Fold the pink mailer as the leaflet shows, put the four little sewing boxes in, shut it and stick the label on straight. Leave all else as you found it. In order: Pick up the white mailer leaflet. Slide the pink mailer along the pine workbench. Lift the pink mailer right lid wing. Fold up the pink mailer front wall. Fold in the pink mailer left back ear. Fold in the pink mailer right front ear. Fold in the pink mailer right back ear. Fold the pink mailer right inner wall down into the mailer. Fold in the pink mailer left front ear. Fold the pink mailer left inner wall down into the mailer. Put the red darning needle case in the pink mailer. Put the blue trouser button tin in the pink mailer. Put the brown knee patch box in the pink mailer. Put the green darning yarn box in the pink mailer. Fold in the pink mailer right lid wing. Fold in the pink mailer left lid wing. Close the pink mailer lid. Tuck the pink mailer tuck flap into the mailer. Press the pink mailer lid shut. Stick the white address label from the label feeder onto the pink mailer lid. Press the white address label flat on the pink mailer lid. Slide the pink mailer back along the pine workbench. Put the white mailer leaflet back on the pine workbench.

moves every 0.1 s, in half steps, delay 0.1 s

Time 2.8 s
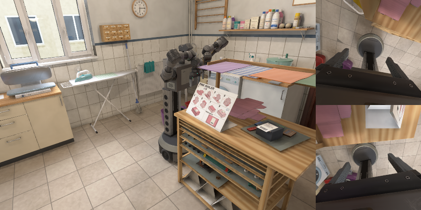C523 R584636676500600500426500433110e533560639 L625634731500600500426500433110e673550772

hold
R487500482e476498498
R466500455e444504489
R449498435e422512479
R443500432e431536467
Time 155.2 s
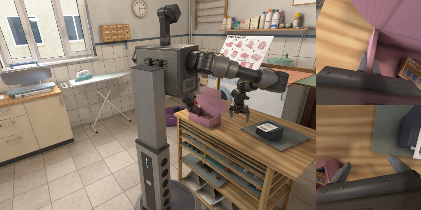C523 R648665549522595521568500427107e653575481 L578684613542585532561500420009e515601644

R597532545
R597532545502502499500
R598530546502504499500e498510555
R597530545500504500500
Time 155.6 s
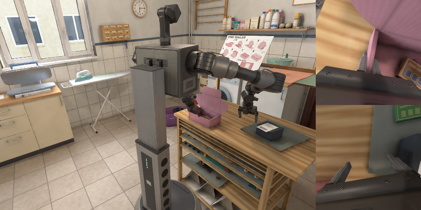C523 R670673558523595520566500425107e653578489 L578684613542585533561500421009e515601644

R600528538499504498500
R598524511
R596516482
R594508451
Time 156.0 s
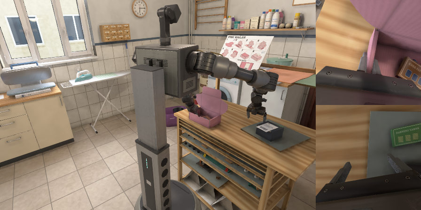C523 R688678562523595519564500423107e651580499 L578684613542585532561500421009e515601644

R589502438502500499500
R588500429
R580500436
R552500458
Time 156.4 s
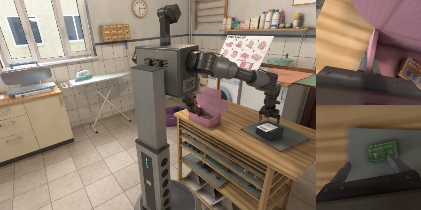C523 R706678549523595520564500423107e651580499 L578684613542585532561500420009e515601644

R519498484
R502498499
hold
hold
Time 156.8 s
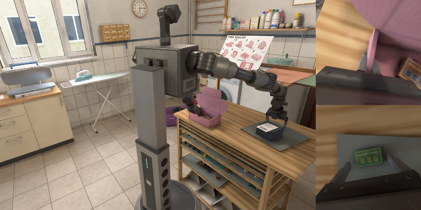C523 R711678545524595520564500423107e651580500 L578684613542585532561500420009e515601644

R503520498500502500500
R507538496500504500460
R503532498500502500460
R503510501500500500460
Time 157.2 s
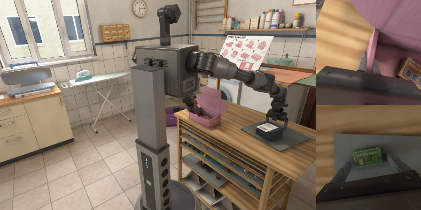C523 R711683545524595520563500423096e649584505 L578684613542585532561500420009e515601644

R500500500499500498460
R500500500499500498460
R500500500500500500490
R497498502500500500490
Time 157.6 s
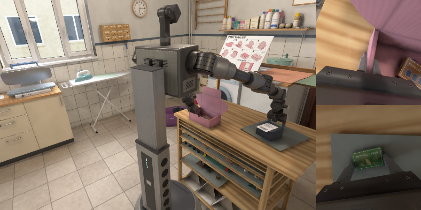C523 R711683545524595520563500423082e649584505 L578684613542585532561500420009e515601644

R476482519500500500490e515476475
R451466539
R427470558
R416488566
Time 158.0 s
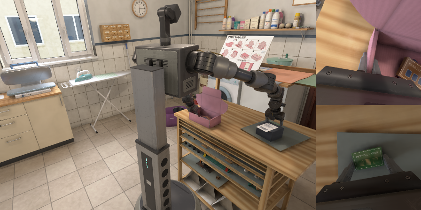C523 R705679550524595519563500423082e651579498 L578684613542585532561500420009e515601644

R411498569
R408496560500498500500e500500507
R399486530500492500500
R397476496501486502500
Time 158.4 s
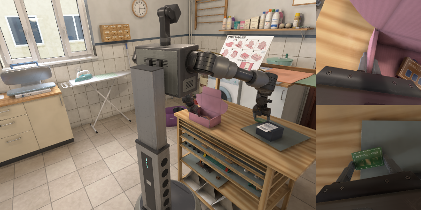C523 R684677563524595520565499424082e652579498 L578684613542585532561500420009e515601644

R400470469499482503500
R399468456499480503500
R401468455499480503500
R400468453500480500500e503482442
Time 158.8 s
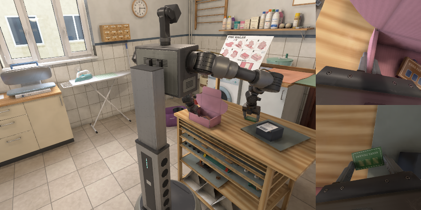C523 R663670556521595523574500433082e653577484 L578684613542585532561500420009e515601644

R401468455500480500500e502482452
R401468455498478501500e501484460
R401468455499478503500e500486465
R400470462499478503500
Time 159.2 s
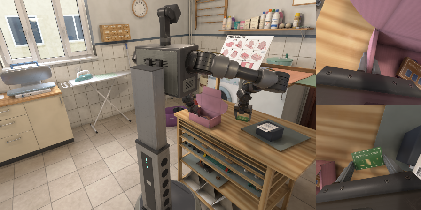C523 R645664548518595525582499443082e653573476 L578684613542585532561500420009e515601644

R396476483498474501500
R394484510498468501500
R393494536500464500500
R398502552500462500500
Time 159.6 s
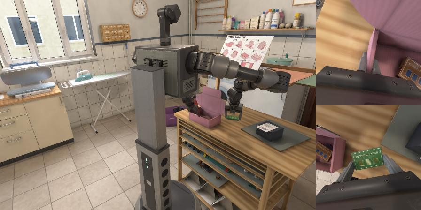C523 R624660546513595528592500460082e653576482 L578684613542585532561500420009e515601644

R399504558498462501500
R400502560498462501500e483520620
R409502571500468500500
R421506582500474500500
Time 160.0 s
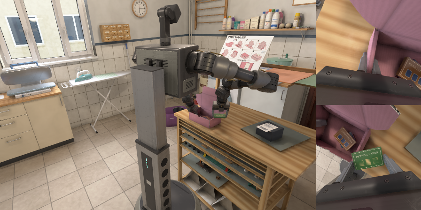C523 R604660558504595530599500486082e650581506 L578684613542585532561500420009e515601644

R444512594500486500500
R465520598500494500500
R481544577
R490568546e473544514
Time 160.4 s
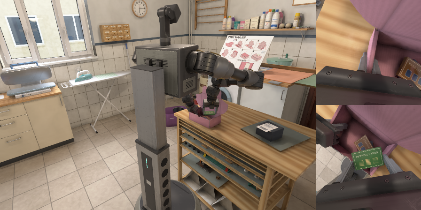C523 R594664577502595530600500495082e642586524 L578684613542585532561500420009e515601644

R495570519
R500552504
R502528499
hold
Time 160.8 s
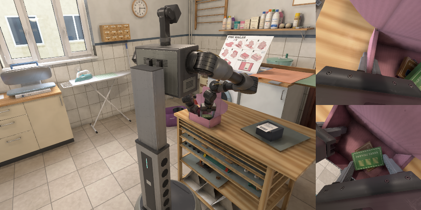C523 R593676581502595530600500495082e639593522 L578684613542585532561500421009e515601644

R502500499
hold
hold
R500500500500500500514
hold
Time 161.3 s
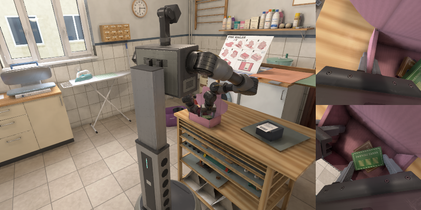C523 R593676581502595531600500495082e639593522 L578684613542585532561500420009e515601644

hold
hold
hold
hold
R502478499
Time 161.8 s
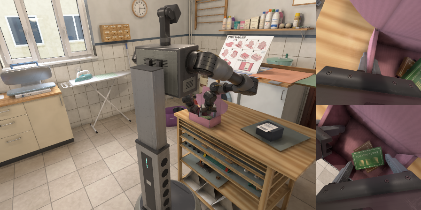C523 R593676581502595531600500495096e639593522 L578684613542585532561500421009e515601644

R501438497
R506418483500500500503
R511430452e531448486
R519456423498500501504
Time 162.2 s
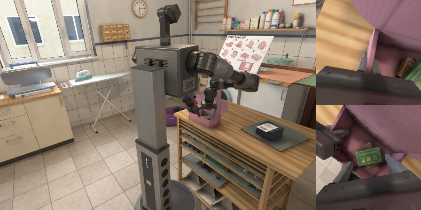C523 R593665578502595531600500495096e643585522 L578684613542585532561500420009e515601644

R524478404
R524492416504492502493
R526492442512480504500
R528486469520472507486
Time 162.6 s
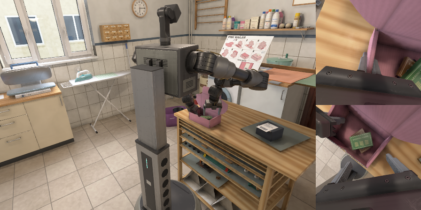C523 R598660562499594533600501499100e650583502 L578684613542585532561500420009e515601644

R529484478523468507500
R530484480525466506492
R530484480526466508500
R530482480526466508493
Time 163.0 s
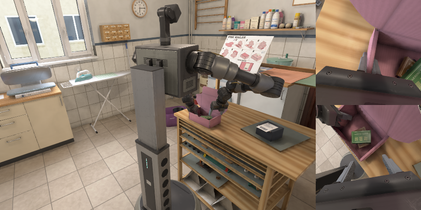C523 R603657557487588545598504521078e650581473 L578684613542585532561500420009e515601644

R530482480526466508500
R528482481526468508493
R530482480526468508500
R539484488526472505495
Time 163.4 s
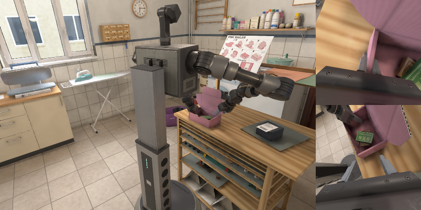C523 R609653552471578555590503544064e648576458 L578684613542585532561500420009e515601644

R559484502528476504500
R579484523530484503500
R596486543530494503500
R599490557524500502500e510508532
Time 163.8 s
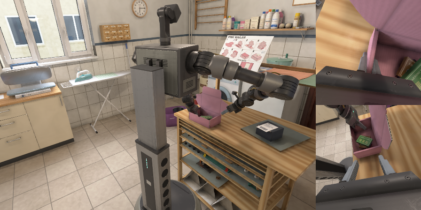C523 R625650555460564565582494557059e647574455 L578684613542585532561500420009e515601644

R598492567521502499500e513510546
R571494576514502501500
R526498587
R477500567499498503500
